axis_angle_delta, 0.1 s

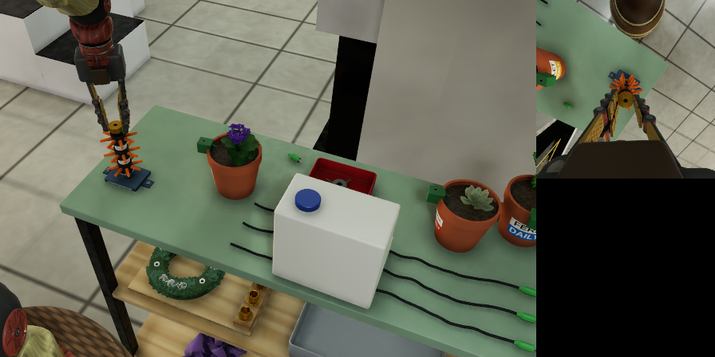R 573 286 177, -1 0 -100, -64 77 0, 29. Base. Camera -65 -453 914, 62 34 -70, 49 -87 1

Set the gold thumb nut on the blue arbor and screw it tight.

position: -0.1 0.1 -0.1; rotation: -0.16 0.29 0.95 0.3; gripper: 3.9
base: 0.0 0.0 0.0
